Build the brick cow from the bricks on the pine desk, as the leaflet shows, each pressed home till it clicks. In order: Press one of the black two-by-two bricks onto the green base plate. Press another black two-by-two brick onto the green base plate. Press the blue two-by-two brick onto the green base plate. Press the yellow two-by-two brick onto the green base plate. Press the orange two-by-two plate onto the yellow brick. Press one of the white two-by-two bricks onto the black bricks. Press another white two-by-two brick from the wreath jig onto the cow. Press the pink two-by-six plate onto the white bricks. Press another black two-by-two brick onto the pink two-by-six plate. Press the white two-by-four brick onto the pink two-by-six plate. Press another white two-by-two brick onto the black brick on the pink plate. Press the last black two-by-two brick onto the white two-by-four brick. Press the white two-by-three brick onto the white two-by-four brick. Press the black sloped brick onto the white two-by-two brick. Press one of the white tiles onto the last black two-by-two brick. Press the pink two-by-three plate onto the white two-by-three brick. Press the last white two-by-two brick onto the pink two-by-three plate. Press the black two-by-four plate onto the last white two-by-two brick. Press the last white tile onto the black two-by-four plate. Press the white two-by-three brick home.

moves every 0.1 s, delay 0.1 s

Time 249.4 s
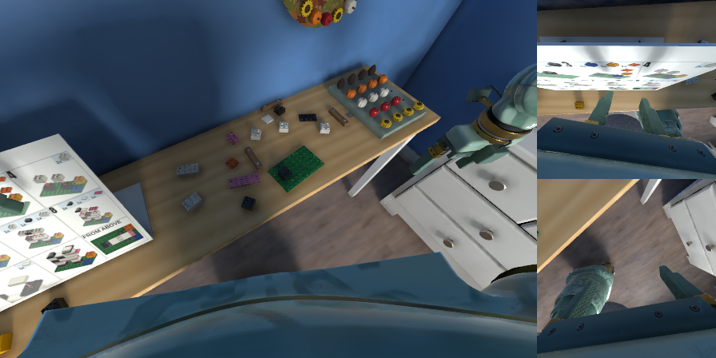C562 R601601311500600500599500514110e635519253 L380580271500600500596500528046e365530200

L449513463500494501500e517499456
L449514463500495501500e516503465
L449514464e515505470
L449516464500499501500e513508477
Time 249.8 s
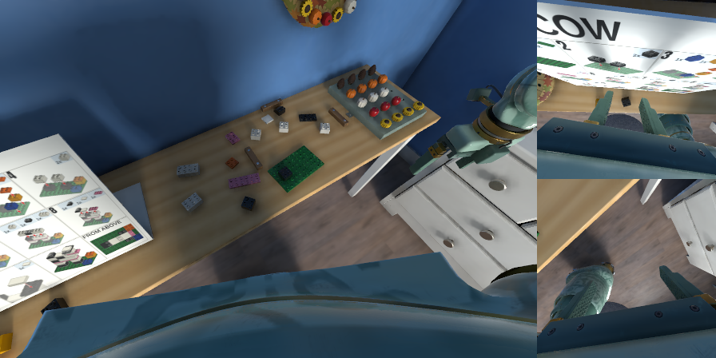C562 R601601311500600500599500514110e635519253 L358586254500600500594500534046e372530184

L449518465e510511483
L449519466e506512490
L449519466500499501500e502512497
L448520467e500513501
